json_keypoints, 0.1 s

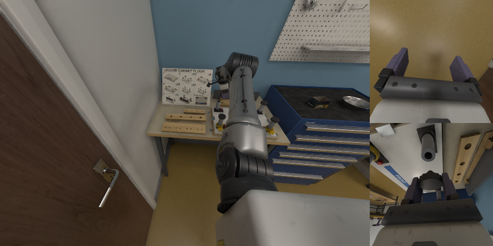R -47 -890 1014, -26 0 -96, 0 -100 0, 45. L 75 360 392, -31 43 -84, 93 31 -19, 94. Base. Head -85 44. Camera 167 -82 1490, 6 -72 -69, -100 -9 0
{"right": {"points": [-15.8, -890.1, 1129.8, -47.2, -857.7, 1014.0, -47.4, -923.1, 1014.1]}, "left": {"points": [112.1, 307.4, 493.2, 127.7, 377.3, 381.3, 21.4, 341.9, 402.5]}, "base": [0.0, 0.0, 0.000], "head": [-1.482, 0.768]}

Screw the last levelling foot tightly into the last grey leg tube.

{"right": {"points": [-3.5, -890.7, 1122.5, -34.4, -861.1, 1006.5, -34.6, -920.7, 1006.6]}, "left": {"points": [112.4, 307.5, 493.2, 127.9, 377.4, 381.3, 21.7, 342.0, 402.5]}, "base": [-0.1, 0.0, 0.000], "head": [-1.480, 0.769]}
